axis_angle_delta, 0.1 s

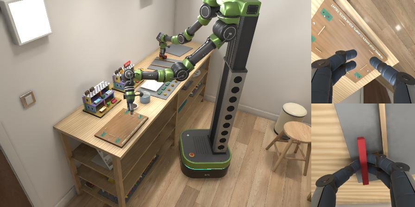R 403 -737 893, 0 0 -100, 46 89 0, 6, tips 0 -11 144, 12 12 146, -12 12 146. L 675 439 1043, 0 0 -100, -19 98 0, 23, tips 0 21 146, 12 -20 147, -12 -20 146. Base. Camera 555 1658 2000, -3 -80 -59, -100 2 1

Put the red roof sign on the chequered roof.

right position: 0.1 0.1 3.6; gripper: 0.0; thumb: 0.0 2.0 -1.0; index: 0.0 -1.8 -0.9; middle: 0.0 -1.8 -0.7
left middle: 0.0 0.0 0.0
base: 0.0 0.0 0.0
